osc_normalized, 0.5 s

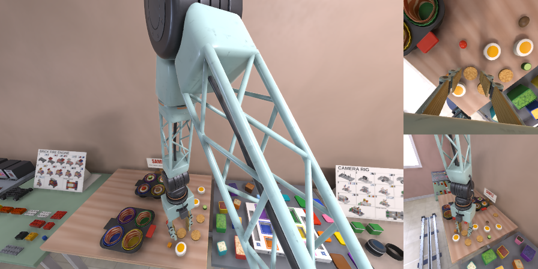R 450 366 884, -1 0 -100, 65 -76 0, 61. Base. Camera 71 221 1597, 89 11 -44, 12 -99 0

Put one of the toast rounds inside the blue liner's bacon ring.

[0.000, 0.005, -0.017, 0.001, -0.013, 0.000, 0.49, 0.000, 0.000, 0.000]
